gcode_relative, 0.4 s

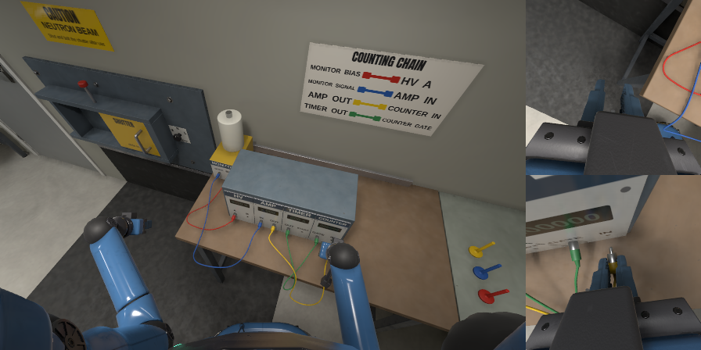R 391 -249 65, 41 -13 -90, -30 -95 0, 13. L 477 426 105, 50 0 -86, -1 -100 0, 26. Base. Head 0 52. Camera 97 -14 876, 62 1 -79, 0 -100 -1

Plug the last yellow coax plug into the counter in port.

T1 G91 G1 X12.5 Y-4.0 Z-5.6 A0.0 B-0.5 C0.0 S0.0
